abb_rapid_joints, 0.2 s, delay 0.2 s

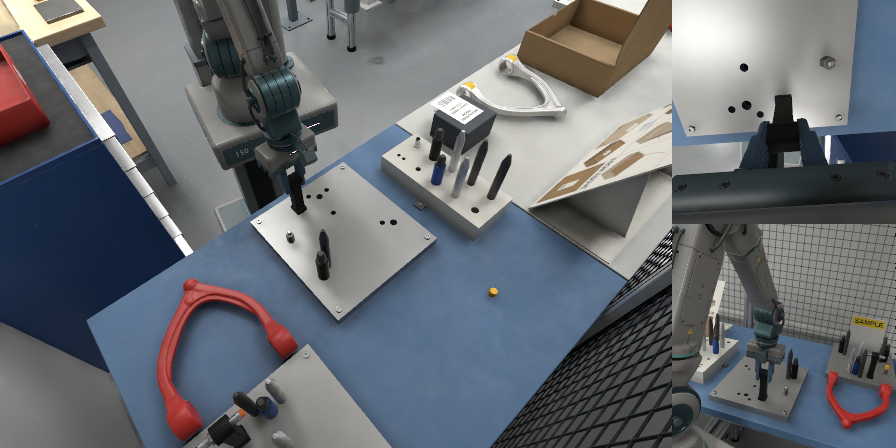R joints 17 12 16 133 -6 36 -9, 409 -16 115, 0 0 -100, 21 -98 0, 28. Torso joints 508. Camera 934 -162 711, -53 24 -81, 47 88 -4
MoveAbsJ [17.2,12.5,15.9,132.5,-5.7,35.8,-9.4], vmax, fine, tool0;
g_MoveTo 28.0;
Set_torso [507.8];

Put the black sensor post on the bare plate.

MoveAbsJ [17.2,13.0,15.8,132.7,-5.8,35.2,-9.4], vmax, fine, tool0;
g_MoveTo 0.8;
